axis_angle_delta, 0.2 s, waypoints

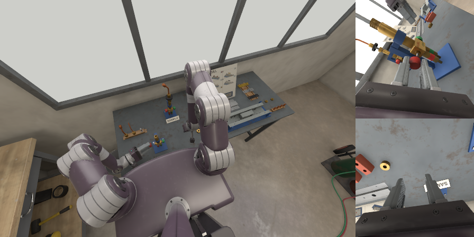R 327 -228 932, 29 -4 -95, 14 99 0, 45. L 320 70 900, 29 -95 -9, -35 -1 -94, 25. Base. Camera 6 -25 1726, 47 -18 -86, -36 -93 0

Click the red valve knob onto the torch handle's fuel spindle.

right position: 0.0 0.0 0.0
left position: 0.0 0.1 0.0; rotation: 0.46 -0.81 0.36 0.1; gripper: 1.5
base: 0.0 0.0 0.0
